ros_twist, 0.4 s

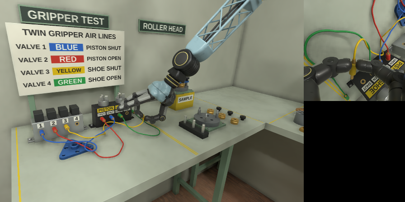R 716 -284 60, 50 28 -82, 66 49 57, 6, tips 0 -17 157, 30 108 170, 0 12 159, -30 94 176. Camera 418 326 369, 37 -87 -33, -91 -41 5

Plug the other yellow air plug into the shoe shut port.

twist: {linear: {x: 0.052, y: -0.007, z: -0.015}, angular: {x: 0.24, y: -0.26, z: 0.72}}
gripper: {position: 0.000}
thumb: {thumb_x: 0.000, thumb_y: 0.000, thumb_z: 0.000}
index: {index_x: 0.000, index_y: 0.000, index_z: 0.000}
middle: {middle_x: 0.000, middle_y: 0.000, middle_z: 0.000}
ring: {ring_x: 0.000, ring_y: 0.000, ring_z: 0.000}
